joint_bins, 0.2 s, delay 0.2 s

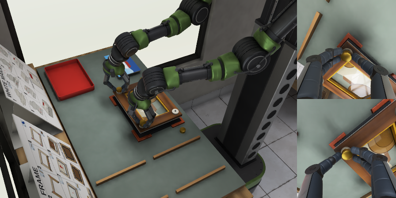R joints -7 20 68 -21 -64 -136, 618 -182 959, -13 8 -99, -84 52 15, 21, tips 0 -19 145, 12 18 146, -12 21 146. L joints -17 26 59 21 -61 135, 618 35 960, -8 13 -99, 56 -81 -15, 22, tips 0 20 145, 12 -17 146, -12 -20 147. Torso joints 836. Base. Camera 1027 716 1886, -38 -60 -71, -87 49 5

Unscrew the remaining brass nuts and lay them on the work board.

128 139 111 131 87 209 53 128 127 128 128 128 128 128 128 128 128 143 103 123 89 47 66 128 128 128 128 128 128 128 128 128 128 128 128 128
